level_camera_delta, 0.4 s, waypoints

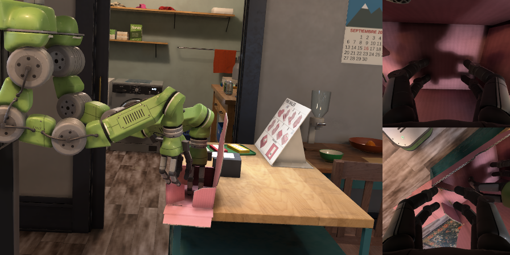R -17 422 1376, 13 97 18, 52 -23 82, 31, tips 18 -23 147, 18 24 147, -18 22 147, -18 -22 147. L 47 497 1513, 0 100 0, 4 0 100, 66, tips 18 41 147, 18 -41 146, -18 -41 146, -18 40 146. Base. Camera 1364, 1 18 98, 100 -6 0

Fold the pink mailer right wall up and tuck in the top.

R474486462512567488499t501501500i500499500m500500500r500500500 L496518500500499503501t500500500i500500500m500491501r500507502 B501500500
